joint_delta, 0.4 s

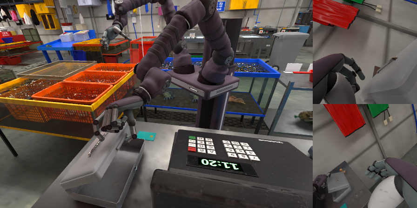R joints 0 3 2 104 44 38 -4, 566 -110 364, -1 87 -50, 99 -6 -12, 114, tips 15 -24 137, 21 109 141, 4 109 141, -13 110 136, -28 111 118. L joints -9 42 -24 88 18 -23 -55, 795 407 157, 49 49 -72, -87 26 -42, 36, tips 15 -6 128, 15 -78 130, 7 -35 80, -9 -32 70, -22 -32 63. Torso joints 534. Camera 857 772 476, -44 -75 -49, -85 52 -4

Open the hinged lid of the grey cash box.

L384562347371511753442499t500500500i500500500m500500500r500500500l500500500
